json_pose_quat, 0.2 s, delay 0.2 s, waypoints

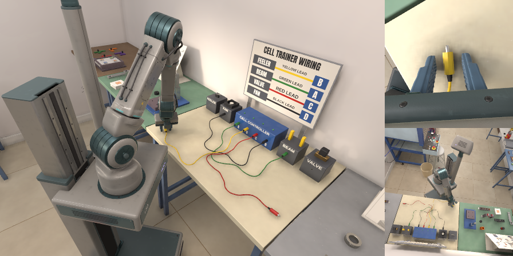R 98 420 866, -17 37 -91, 91 41 0, 34. Base. Camera 383 -471 1555, -13 80 -59, 98 18 4
{"arm": {"position": [0.098, 0.420, 0.866], "rotation": [0.176, -0.531, -0.821, -0.114], "gripper": 0.034}, "base": [0.000, 0.000, 0.000]}

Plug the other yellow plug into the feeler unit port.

{"arm": {"rotation": [0.176, -0.531, -0.821, -0.115], "gripper": 0.000}, "base": [0.000, 0.000, -0.001]}
